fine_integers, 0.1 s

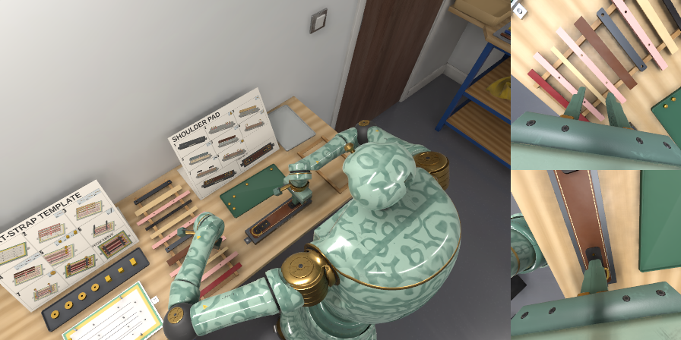R 363 -37 47, 0 0 -100, 100 -1 0, 0. L 398 351 98, 14 10 -98, 56 -83 -1, 38. Base. Camera -77 474 1277, 44 -32 -84, -62 -78 -3
36273,-3680,4703,-22361,-22064,-76,0,39815,35102,9827,-29394,-8939,-2617,3844,0,0,0

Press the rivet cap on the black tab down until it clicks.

36226,-3721,4913,-22387,-22050,-30,0,41457,32706,9556,-30305,-6255,-2510,1939,3,1,0
